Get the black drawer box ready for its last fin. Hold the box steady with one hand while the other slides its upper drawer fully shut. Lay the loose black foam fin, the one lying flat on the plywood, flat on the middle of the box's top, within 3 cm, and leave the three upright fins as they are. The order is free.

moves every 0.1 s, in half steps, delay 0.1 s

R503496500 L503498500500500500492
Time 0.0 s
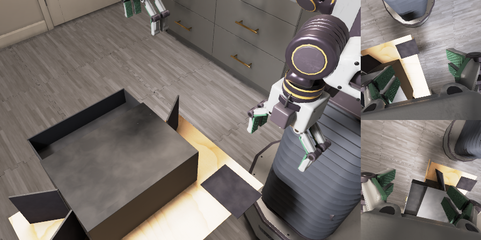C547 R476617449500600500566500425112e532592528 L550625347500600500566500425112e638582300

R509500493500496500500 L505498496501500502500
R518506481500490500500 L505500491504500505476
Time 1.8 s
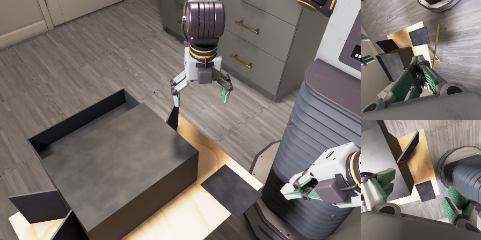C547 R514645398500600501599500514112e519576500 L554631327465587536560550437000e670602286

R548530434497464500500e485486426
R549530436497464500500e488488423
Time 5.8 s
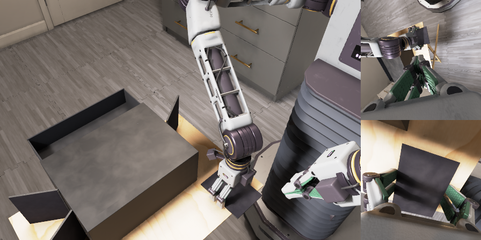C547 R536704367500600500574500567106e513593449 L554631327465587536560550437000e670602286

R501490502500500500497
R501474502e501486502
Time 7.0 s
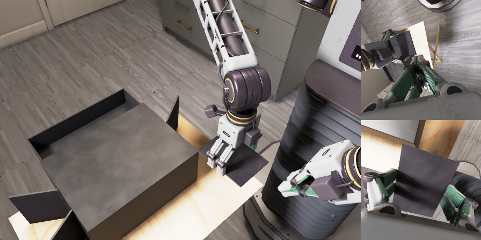C547 R531660367499600500574501567105e515575463 L552632329465587536560550438000e669602286

R403470510e496508518 L460516547
R396488510e496512511 L452518553
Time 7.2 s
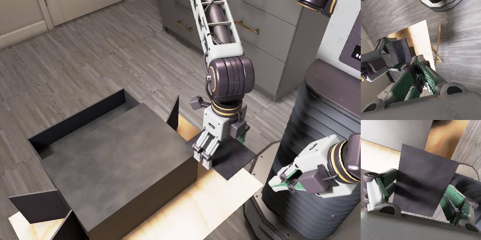C547 R522656368500600500574500567105e515574466 L548633333466587536560550437000e665602287

R396498510e495514504 L449518555
R396502510e495516497 L451518557
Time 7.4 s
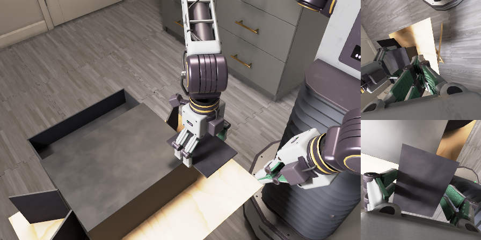C547 R513655369500600500574500567105e514575468 L544635337466587536560549437000e659602288

R397502512e495518491 L452520556501500502500
R398500509e496518485 L452520556
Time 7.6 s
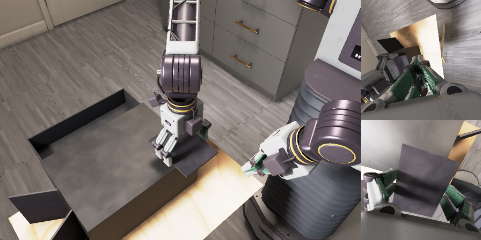C547 R501656369501600500574500567105e514577468 L538638343466587536560549437000e652603291

R398502509e495520478 L452520556
R398502509e495522471 L451518554
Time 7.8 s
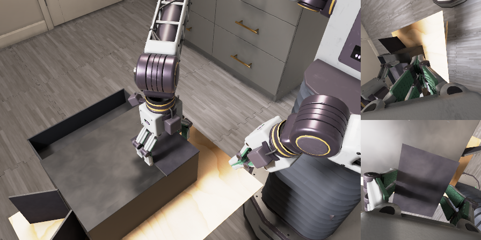C547 R487656370501600500574499567105e513579467 L531641351466587536560550438000e646604293

R401506510e496522462 L452518553
R402512508 L454518554
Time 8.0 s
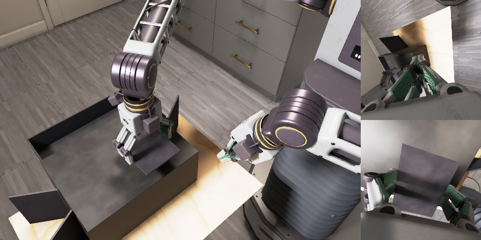C547 R475657371501600500574499567105e513581465 L525643357466587536560550438000e639604296

R424526507 L457516549
R457544503 L462514543
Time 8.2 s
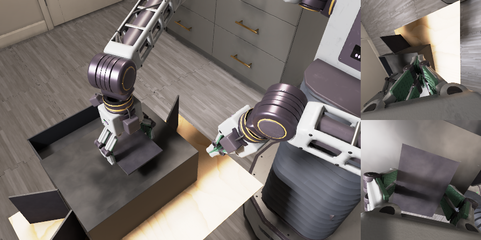C547 R465659372501600500574499567105e512583461 L520646363466587536560550437000e633605300

R482542499 L474508531
R496528498 L483504521
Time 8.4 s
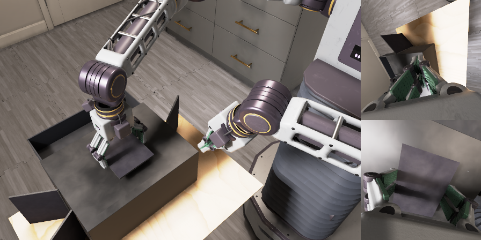C547 R461664372501600500574500567105e512587459 L516648367466587536560550438000e628605304

R502512499 L493500511
R506504501 L499498506
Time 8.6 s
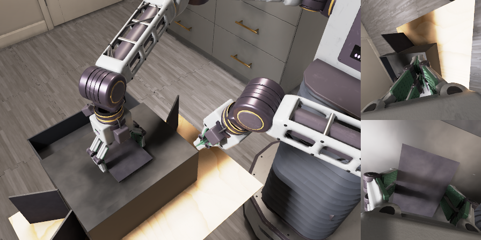C547 R460667372500600500574500567105e512589458 L514648369466587536560550438000e626605306

hold
R503498500
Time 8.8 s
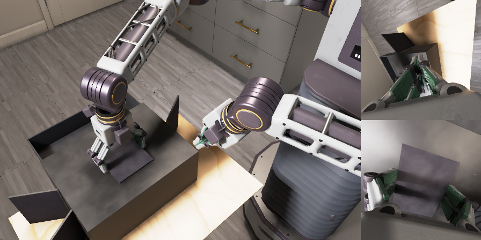C547 R460668372500600500574500567105e512589458 L514648369466587536560550438000e625606306

hold
hold
hold
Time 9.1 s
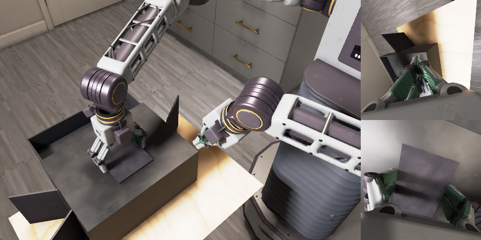C547 R460668372500600500574500567105e512589458 L514648369465587536560550438000e625606306

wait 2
R506494501 L505496496
hold
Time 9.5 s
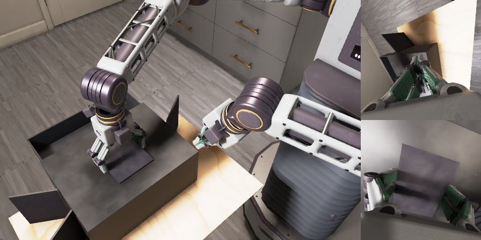C547 R460668372500600500574500567105e512589458 L514648369465587536560550438000e625606306

hold
hold
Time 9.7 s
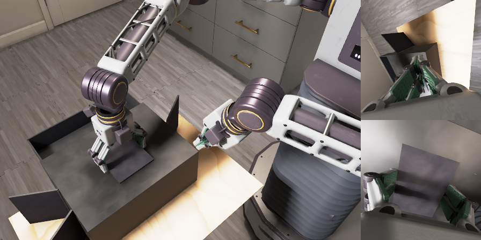C547 R461667372500600500574501567105e512589458 L514648369465587536560550438000e625606306

R503502500
R503506500500500500507
hold
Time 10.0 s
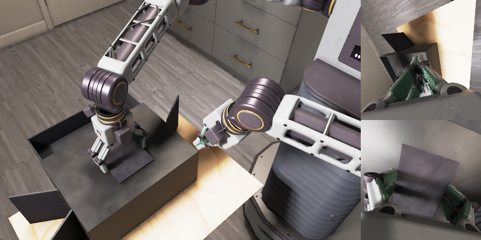C547 R461668372500600500574500567105e512589458 L514648369465587536560550438000e625606306

hold
hold
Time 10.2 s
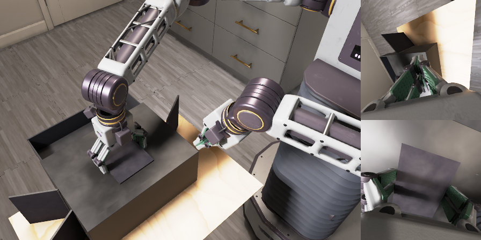C547 R461669372500600500574500567110e512590458 L514648369465587536560550438000e625606306

R503494500
R503478500
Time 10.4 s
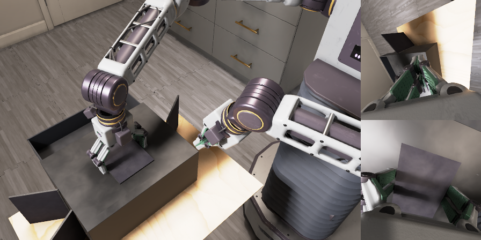C547 R461669372500600500574500567112e512590458 L514648369465587536560550438000e625606306

R503456500500500500485e504484492
R498432507500500503500e504472499
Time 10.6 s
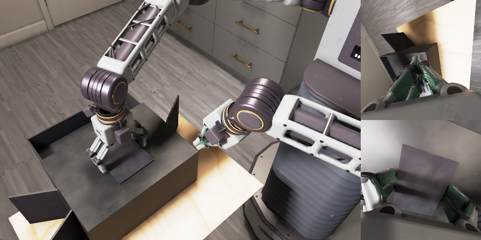C547 R461667372500600500574500567112e512589458 L514648369465587536560550438000e625606306

R490422516497500505469e503472513
R468446543495502507500e499486531
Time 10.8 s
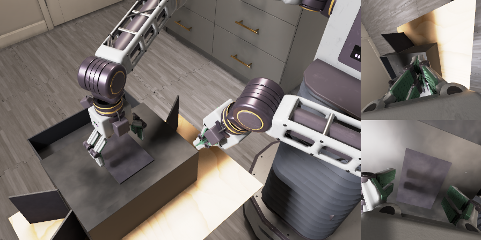C547 R460661373499600499574501567112e512586459 L514648369465587536560550438000e625606306

R446478568494502505460e497502541
R436498581495500504460
